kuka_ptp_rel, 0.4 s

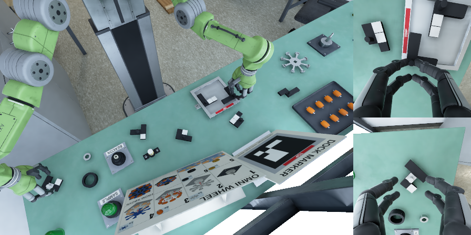R joints 47 17 36 28 151 97 -77, 423 -569 852, 1 0 -100, -100 -1 -1, 58, tips 18 -37 147, 18 37 147, -18 37 146, -18 -36 146. L joints 17 -3 25 74 43 -122 32, 457 307 858, -2 -3 -100, -99 -12 2, 9, tips 18 11 147, 18 -14 147, -18 -7 144, -18 7 144. Torso joints 832. Base. Camera 759 -132 1589, -40 17 -90, 48 88 -5

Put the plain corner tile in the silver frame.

R: GRIP(58.0)
L: PTP_REL {A1 0.99, A2 0.13, A3 -1.32, A4 -0.60, A5 -0.59, A6 3.08, A7 -0.69}
L: GRIP(0.0)
L: SET_thumb({thumb_x 0.0, thumb_y -4.2, thumb_z -1.7})
L: SET_index({index_x 0.0, index_y 6.4, index_z -2.6})
L: SET_middle({middle_x 0.0, middle_y 6.2, middle_z -2.6})
L: SET_ring({ring_x 0.0, ring_y -5.6, ring_z -2.6})
